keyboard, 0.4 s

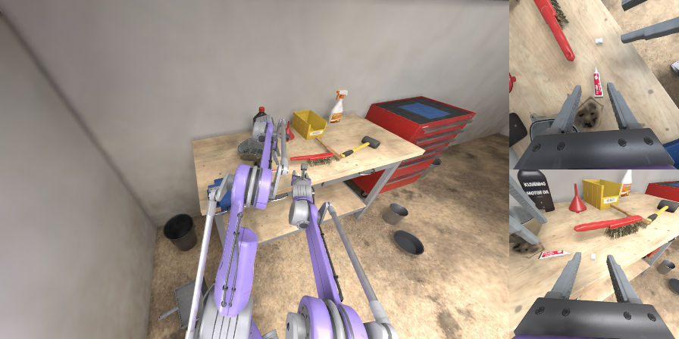R 232 590 635, 22 39 89, 96 6 -26, 50. L 127 564 727, 34 93 15, -18 22 -96, 50. Camera 667, 0 66 75, 100 0 0

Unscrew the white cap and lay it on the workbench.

R> a1 r2 s2 L> r4 s1
